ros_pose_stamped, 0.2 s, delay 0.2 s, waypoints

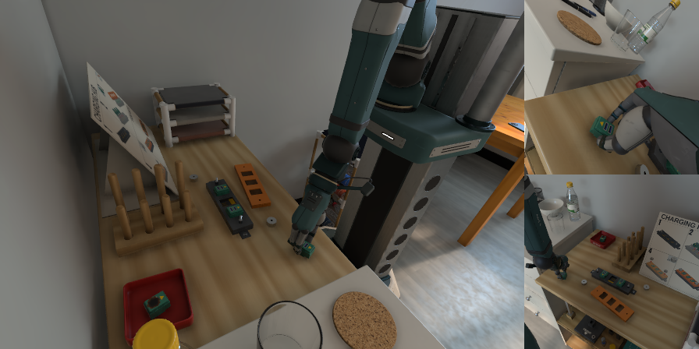R 435 215 804, -1 2 -100, 90 43 0, 16, tips 15 24 124, 15 66 126, 6 44 74. Camera 727 548 1298, -36 -73 -58, -92 39 8
pose: {position: {x: 0.4354, y: 0.2153, z: 0.8041}, orientation: {x: -0.532, y: -0.847, z: -0.006, w: 0.011}}
gripper: {position: 0.0159}
thumb: {thumb_x: 0.0149, thumb_y: 0.0237, thumb_z: 0.1242}
index: {index_x: 0.0151, index_y: 0.0655, index_z: 0.1256}
middle: {middle_x: 0.0064, middle_y: 0.0436, middle_z: 0.0741}

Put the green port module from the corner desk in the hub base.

pose: {position: {x: 0.4354, y: 0.2154, z: 0.8041}, orientation: {x: -0.533, y: -0.846, z: -0.006, w: 0.011}}
gripper: {position: 0.0000}
thumb: {thumb_x: 0.0159, thumb_y: 0.0290, thumb_z: 0.1235}
index: {index_x: 0.0160, index_y: 0.0586, index_z: 0.1240}
middle: {middle_x: 0.0065, middle_y: 0.0436, middle_z: 0.0711}
